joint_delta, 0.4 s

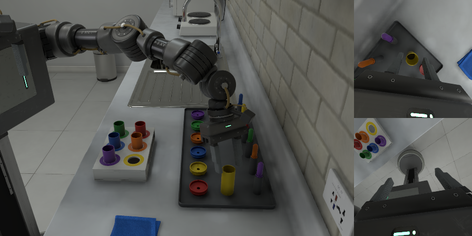R joints 146 22 -84 126 -74 57 -154, 295 -113 342, 0 0 -100, 0 -100 0, 110. L joints 102 -3 -126 32 -55 37 100, 763 96 96, 26 -22 -94, -64 -77 0, 51. Torso joints 717. Base. Camera 909 -556 606, -35 80 -49, 92 40 -2

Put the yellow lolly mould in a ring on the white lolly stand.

L475506513506511471498480 B500500500
